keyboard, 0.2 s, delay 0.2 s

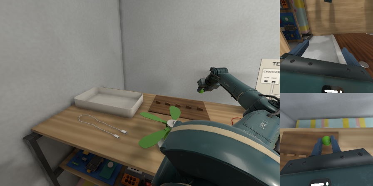R 430 295 702, 8 73 67, 99 -1 -10, 28. L -484 141 10, 0 100 0, -57 0 -82, 110. Base. Head -55 24. Camera 428, 0 41 91, 100 0 0

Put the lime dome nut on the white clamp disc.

R> a34 r14 s44 k1 q13 l1 x28
